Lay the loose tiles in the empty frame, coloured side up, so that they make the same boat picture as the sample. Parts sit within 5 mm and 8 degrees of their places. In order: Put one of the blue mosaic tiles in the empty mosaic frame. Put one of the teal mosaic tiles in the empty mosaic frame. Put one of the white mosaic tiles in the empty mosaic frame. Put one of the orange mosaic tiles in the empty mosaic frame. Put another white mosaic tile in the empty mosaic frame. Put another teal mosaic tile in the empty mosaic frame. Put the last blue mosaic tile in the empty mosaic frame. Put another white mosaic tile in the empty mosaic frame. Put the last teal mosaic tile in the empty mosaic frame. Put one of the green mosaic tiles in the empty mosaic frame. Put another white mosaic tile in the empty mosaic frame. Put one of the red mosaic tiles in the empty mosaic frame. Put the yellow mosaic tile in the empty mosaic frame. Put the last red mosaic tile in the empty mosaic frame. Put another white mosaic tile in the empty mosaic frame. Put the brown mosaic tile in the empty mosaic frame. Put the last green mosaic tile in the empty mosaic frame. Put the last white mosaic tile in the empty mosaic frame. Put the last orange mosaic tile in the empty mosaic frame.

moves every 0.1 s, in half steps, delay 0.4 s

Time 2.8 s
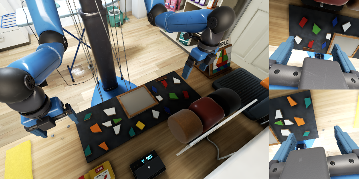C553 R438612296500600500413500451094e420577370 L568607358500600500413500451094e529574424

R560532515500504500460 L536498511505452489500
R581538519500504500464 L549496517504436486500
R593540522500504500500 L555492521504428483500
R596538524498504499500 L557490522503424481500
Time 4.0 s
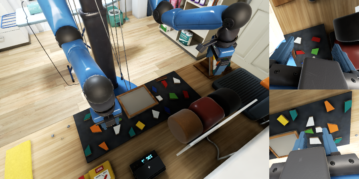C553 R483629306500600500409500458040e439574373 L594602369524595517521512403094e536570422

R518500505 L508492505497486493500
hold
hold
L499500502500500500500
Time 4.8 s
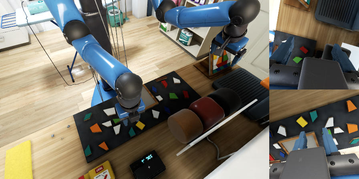C553 R498630310500600500408500460040e447569371 L602598373532592522557500418094e538569421

L390570519506544513462
R497498501 L383574508505550518500
L389570491504550519500
L401564469503552521500
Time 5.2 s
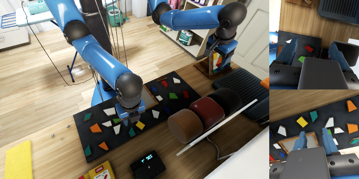C553 R498630310500600500408500460040e447569371 L591606376531593519544504410062e530576428

L412554448499552523500
L422544426498550525500
L434534407496550524500
R499500497 L446524392495548523500
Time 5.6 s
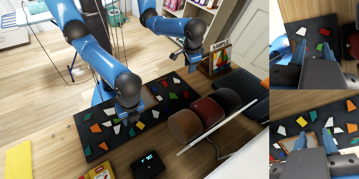C553 R498630310500600500408500460040e447569371 L566621375524596512505511401039e518584437

L457514389495542523500
L474504407495532518500
L487498435495520511500
L495496468496510507500
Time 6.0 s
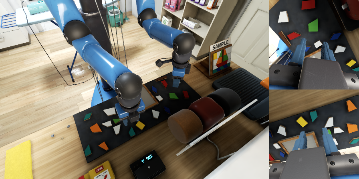C553 R498630309500600500408500460040e447569371 L550630352508600503462506408039e518580428

hold
L502498501
hold
R500502500 L501500498
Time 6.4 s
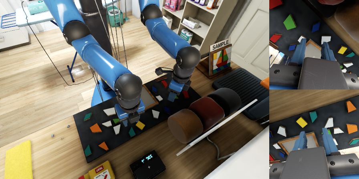C553 R498630309500600500408500460040e447569371 L547630341500600501450501413039e521572416

R500510500e500510500 L499508497e500510500
R500522500e500524500 L500522500e500524500
R500536500e500536500 L500538500e499536502
R500548500e500540500 L500548500e500540500
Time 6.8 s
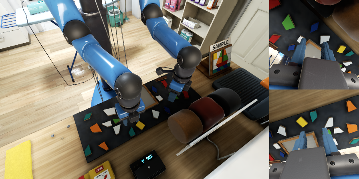C553 R498630310500600500408500460040e447569371 L547630341500600500450500413039e521571416

R500550500e500542500 L500548500e500542500
R500546500e500542500 L500544500e500542500
R500540500e500542500 L500542500e500542500
R499540502e499542502 L500540500e499542502
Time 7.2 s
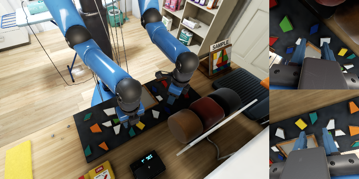C553 R498640309500600500408500460040e447576371 L547640341500600500450500413039e521578416

R499538502e499542502 L500538500e499542502
R500538500e500540500 L499540502e499542502
R500538500e500540500 L499538502e499540502
R500530500e500540500 L500528500e500540500
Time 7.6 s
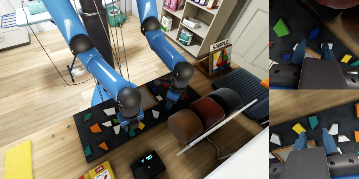C553 R498649310500600500408500460040e447585371 L547649340500600500450500413039e521588416

R500514500e500528500 L500514500e500528500
hold
hold
hold
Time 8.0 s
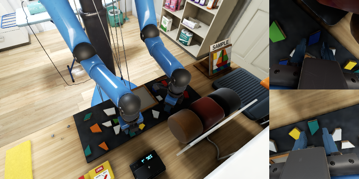C553 R498657309500600500408500460040e447594371 L547657341500600500450500413039e521597416

L500500500
hold
R501506498500494500500 L500504500
R502512497499486502500 L500512500501502498500
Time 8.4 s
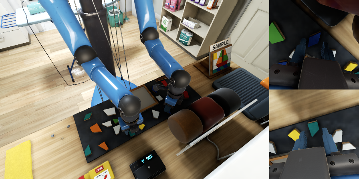C553 R498657309500600500408500460040e447596371 L547657341500600500450500413039e521598416

R501518498499488502500 L500518500
R500524500 L500520500
R500524500 L500518500
R500518500 L500516500
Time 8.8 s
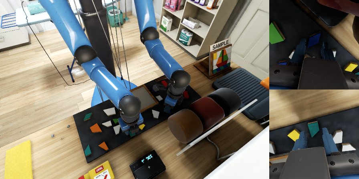C553 R498658309499600500411499455040e447595371 L547659340500600501449501414039e521598416

R500510500 L500510500
R500506500 L499506502
hold
L500500500
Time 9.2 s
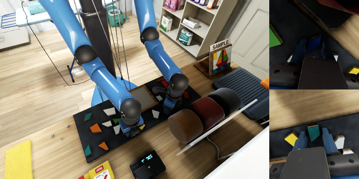C553 R498663309499600500411499454040e448595370 L547663340500600501449501414039e521598416

R500498500500500500481 L500498500498500499481
hold
hold
L500500500
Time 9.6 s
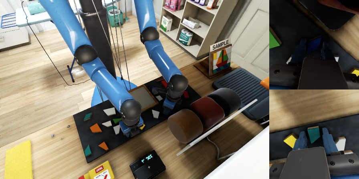C553 R498664309499600500411499454040e448594370 L547663340501600500449501414039e521598416

hold
hold
hold
R499500502500500500494
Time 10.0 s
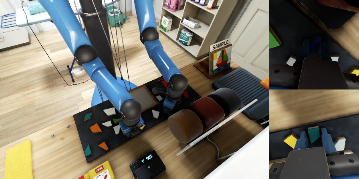C553 R498664309499600500411499454026e448594370 L547663340501600500449500414025e521598416

hold
R500500500
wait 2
R500484500 L500486500
R499468502500502500500 L500470500
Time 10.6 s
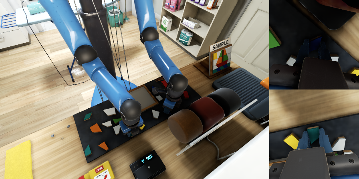C553 R498664309499600500411499454025e448594370 L547663340501600500449500414025e521598416

R495462516500514500500 L499464502501500503500
R489464536500528500500 L499466502
R483472563500550500500 L499474502
R476482585500572500500 L500484500
R472492596500582500500
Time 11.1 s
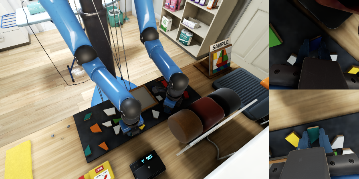C553 R498659309500600500410499456025e447596372 L547659340501600500449500414025e521598416

R471500600503586499500
R470504602503588499500
R471506600500588500500
R472508599500586500500
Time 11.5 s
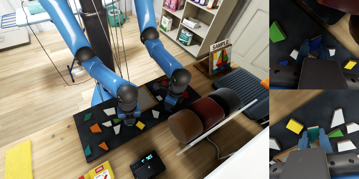C553 R494654324500600499400500498025e439607385 L547654340500600500449500414025e521598416

R475510591502578501500
R482510569503560499500
R488508545501538498500
R493506522500518500500
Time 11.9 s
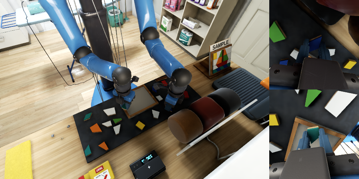C553 R488654346500600499420501560025e428615400 L547654340500600500449500414025e521598416

hold
R500500500
hold
hold
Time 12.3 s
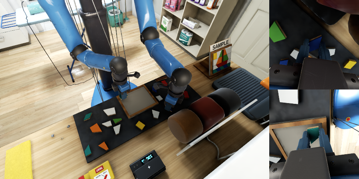C553 R484656360500600499450501587025e422617407 L547654340500600500449500414025e521598416

R499504502500502500500
R501508503
R502512501
R500516500
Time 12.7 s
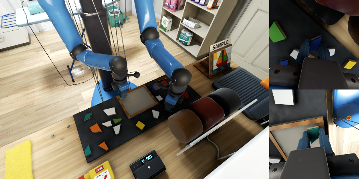C553 R484656360500600499450501587025e422617407 L547654340500600500449500414025e521598416

R500516500
R499512502
R497506501
R496502502500500500514
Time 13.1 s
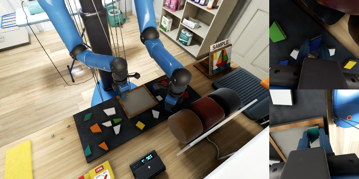C553 R484659360500600500451500587025e422617407 L547654340500600500449500414025e521598416

R497500501502500501507
hold
hold
hold
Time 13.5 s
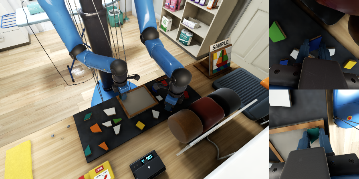C553 R484661360500600500451500587025e421617408 L547654340500600500449500414025e521598416

hold
hold
hold
R499488502
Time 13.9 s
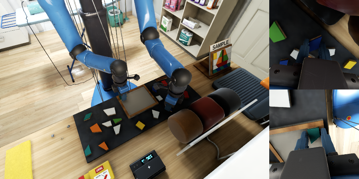C553 R484661360500600500451500587032e421617408 L547654340500600500449500414025e521598416

R497476498500500500521
R487470480498506499500
R472474458500512500500
R451490425500522500500
R435506401500528500500
R443514415500524500500
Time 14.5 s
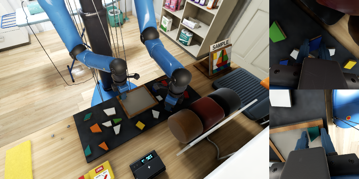C553 R482657358500600500452500588032e421617407 L547654340500600500449500414025e521598416

R462512445500518500500
R481506474
hold
R500498500
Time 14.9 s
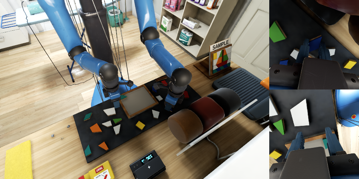C553 R471657341501600500469500595053e421616401 L547654340500600500449500414025e521598416

hold
R500500500
R500506500
R500512500
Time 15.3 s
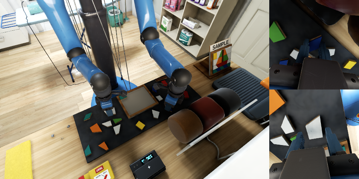C553 R468658337500600500472500596053e421616400 L547654340500600500449500414025e521598416

R502518501
R501520503
R499518502
R500514500
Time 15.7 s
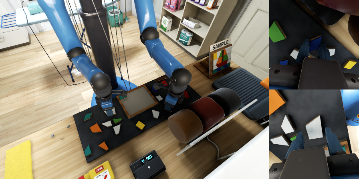C553 R468659337500600500472500596053e421616400 L547654340500600500449500414025e521598416

R500510500
hold
hold
R500500500500500500481
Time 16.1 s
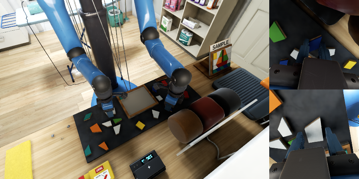C553 R468663337500600500472500596053e421616401 L547654340500600500449500414025e521598416

hold
hold
hold
hold
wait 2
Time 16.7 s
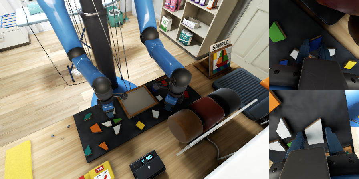C553 R468664337500600500472500596053e421616401 L547654340500600500449500414025e521598416

R499498502497500501494
hold
R500498500500500500500
hold
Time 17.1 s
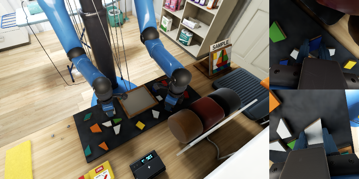C553 R468664337500600500472500596039e421616401 L547654340500600500449500414025e521598416

R500498500
R500484500
R500468500500498500500
R503462502500484500500
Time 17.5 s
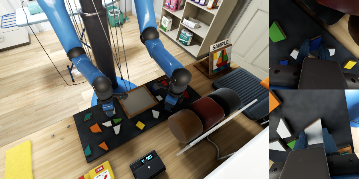C553 R468663337500600500472500596039e421616401 L547654340500600500449500414025e521598416

R511464502500466500500
R521472501500440500500
R525482502500418500500
R529492502502406501500
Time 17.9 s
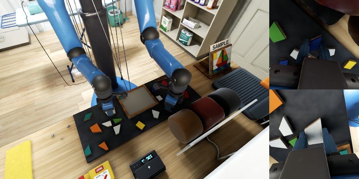C553 R468659337500600499470501595039e421616400 L547654340500600500449500414025e521598416

R531496503502400501500
R531498503500398500500
R531500503501398498500
R532498502501398498500
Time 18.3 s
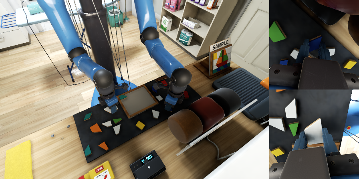C553 R473654338500600499427500568039e425615398 L547654340500600500449500414025e521598416

R532498502500398500500
R531498503498398499500
R531498503498398499500
R531500503500398500500
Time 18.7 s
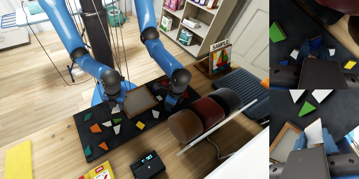C553 R481654338500600500401500487039e428613395 L547654340500600500449500414025e521598416

R531500503500398500500
R531500503500396500500
R531504503500398500500
R532506502500402500500
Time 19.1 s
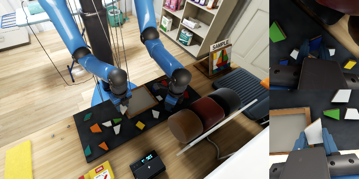C553 R487654339500600500432500427039e432612394 L547654340500600500449500414025e521598416

R527508503500410500500
R521508501500430500500
R513506501499454497500
R506502502501478498500
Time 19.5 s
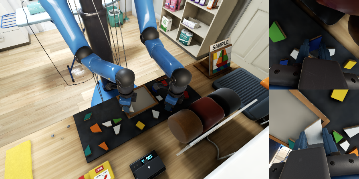C553 R495655339500600500513500401039e437610392 L547654340500600500449500414025e521598416

R502500501500494500500
hold
hold
R500502500
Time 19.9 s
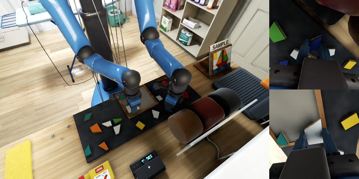C553 R498656339500600500548500412039e439609391 L547654340500600500449500414025e521598416

R499508502
R499512502
R500516500
R498516499
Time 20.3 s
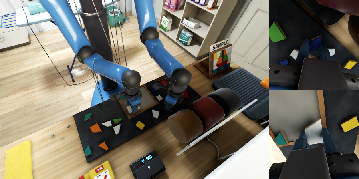C553 R499657339500600500549500413039e439609391 L547654340500600500449500414025e521598416

R498512499
R498506499
R499502497500498500514
R499500497500498500506
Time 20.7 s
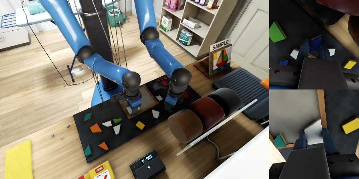C553 R499660339500600500549500413039e438609391 L547654340500600500449500414025e521598416

hold
hold
hold
hold
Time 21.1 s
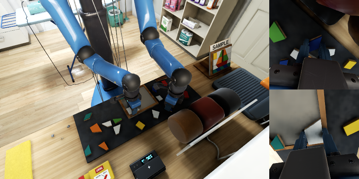C553 R498661339500600500550500413040e438609391 L547654340500600500449500414025e521598416

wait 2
R499488502 L499498502
R498476499500500500508 L496496502500498500500
R490470486 L481496507500490500500
R477472469500498500500 L461498516500480500500
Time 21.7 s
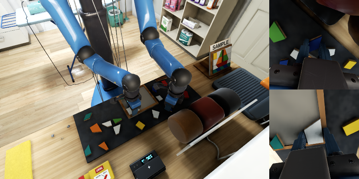C553 R498661339500600500550500413045e438609391 L547654340500600500449500414025e521598416

R462480445500496500500 L434500529500466500500
R450486423500494500500 L411498538502452501500
R440492412500494500500 L397500545502444501500
R438498408500494500500 L391500547500442500500
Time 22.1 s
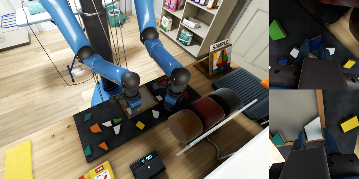C553 R497656337500600500550500413053e438609390 L544654342500600500454500411025e519600418

R438504408499492502500 L389502547500440500500
R438506408499492502500 L391504547501440503500
R440510412500494500500 L395508544501442503500
R446512418498494499500 L403508540500448500500
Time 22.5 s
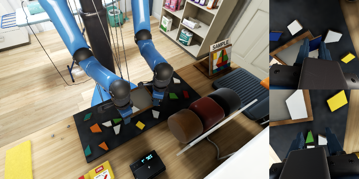C553 R483654317500600501554500416053e436606380 L521654352500600500496500400025e509609430

R457512437 L427506532500460500500
R474510459497498501500 L453504522502474501500
R489506481 L476504511502486501500
hold
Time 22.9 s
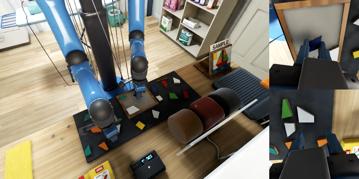C553 R470656297500600501559501419053e434600368 L498655361500600499538499408025e501613440

hold
L500498500
hold
hold
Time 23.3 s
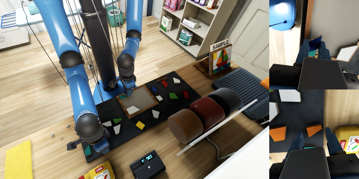C553 R466658291500600500560500420053e433597364 L491656364500600500550500413025e499614442

hold
L500498500
R500498500
hold
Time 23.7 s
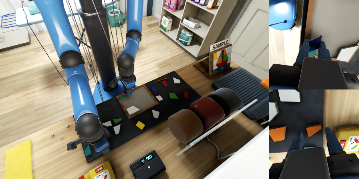C553 R466658292500600500560500420053e433597364 L491656364500600500550500413025e499614442

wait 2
R500506500500498500500 L500504500
R500512500 L500508500
R500516500 L499510502
R499520502 L498512499
R499518502 L498512499
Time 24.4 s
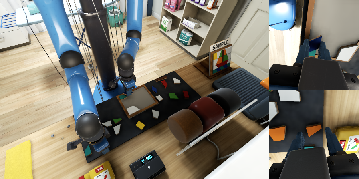C553 R466658291500600500560500420053e433597364 L491656364500600500550500413025e499614442

R499514502 L497510501
R500506500 L496506502
R502502501 L496502500
hold
